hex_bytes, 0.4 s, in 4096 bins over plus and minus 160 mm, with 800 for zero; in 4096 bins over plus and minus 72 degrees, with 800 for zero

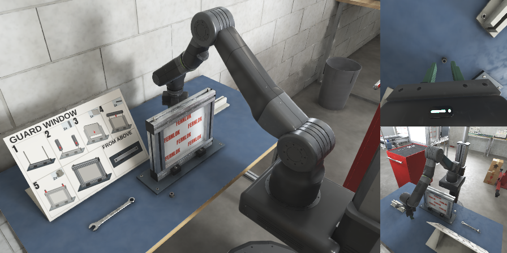R -59 796 1130, 0 100 0, 100 0 -4, 36. Base. Camera 1608, 0 60 80, 100 -1 0

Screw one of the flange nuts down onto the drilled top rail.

7E980D91D7FB80B6C3ACA800800800
